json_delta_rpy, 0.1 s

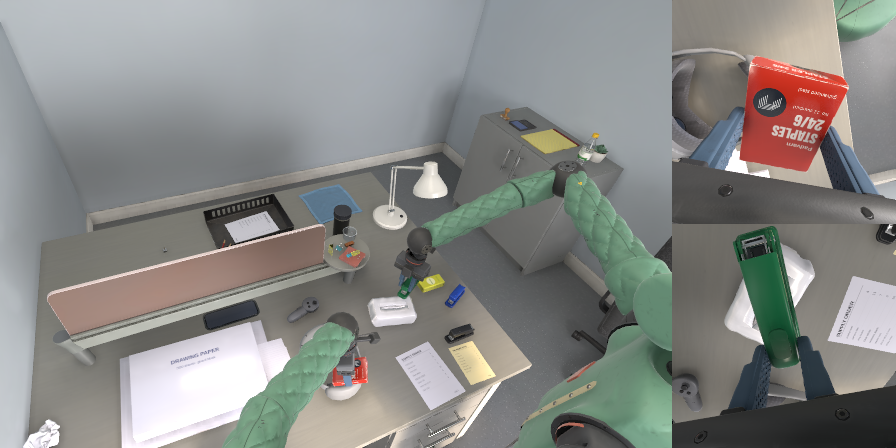R 691 -187 218, -2 8 -100, -98 -17 0, 27. L 599 190 218, -13 -12 -98, -71 71 0, 70. Base. Camera 242 690 1345, 50 -54 -68, -68 -72 7

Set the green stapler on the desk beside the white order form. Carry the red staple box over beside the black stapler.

{"right": {"position": {"x": 0.2, "y": -0.8, "z": -0.3}, "grip": 0.16}, "left": {"position": {"x": 0.2, "y": -0.9, "z": 0.0}, "rotation": {"roll": 0.2, "pitch": 0.0, "yaw": 0.0}, "grip": 0.59}, "base": {"forward": -9.7, "left": -25.4, "turn_left": 0.4}}
